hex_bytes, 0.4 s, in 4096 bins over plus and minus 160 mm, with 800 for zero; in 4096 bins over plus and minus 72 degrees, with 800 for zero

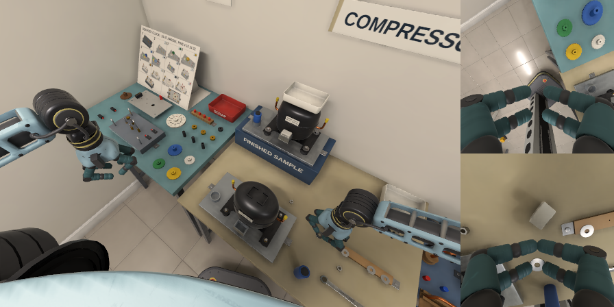R 306 652 159, 0 100 0, 63 0 -78, 0, tips 19 -7 108, 19 7 108, -19 14 109, -19 -15 109. L -318 456 271, 0 100 0, 90 0 44, 14, tips 19 15 109, 19 -15 109, -19 -15 109, -19 15 109. Base. Camera 1493, 0 80 59, 100 0 0

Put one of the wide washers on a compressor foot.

65E42C78E8087FD8F6FFF8008008008008008008008008008008008008037FC802800800800DFF800800800800800800800800800800800800800800800
